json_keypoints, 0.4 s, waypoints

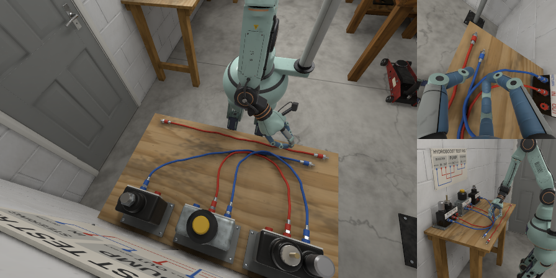R 349 184 991, 19 70 -69, 98 -14 12, 18, tips 0 -34 147, 8 4 147, -8 4 147. Base. Camera 740 57 1631, -46 -22 -86, -29 95 -8
{"arm": {"points": [326.7, 100.5, 1074.1, 330.3, 186.7, 988.5, 367.8, 181.4, 993.3], "thumb": [0.0, -34.1, 146.7], "index": [7.5, 4.3, 146.8], "middle": [-7.5, 4.3, 146.6]}, "base": [0.0, 0.0, 0.000]}

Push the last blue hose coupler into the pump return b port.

{"arm": {"points": [344.9, 142.4, 1031.5, 348.1, 228.6, 946.0, 384.9, 223.7, 950.7], "thumb": [0.0, -34.0, 146.1], "index": [7.0, 4.3, 146.5], "middle": [-6.9, 4.0, 146.3]}, "base": [0.2, 0.0, 0.000]}
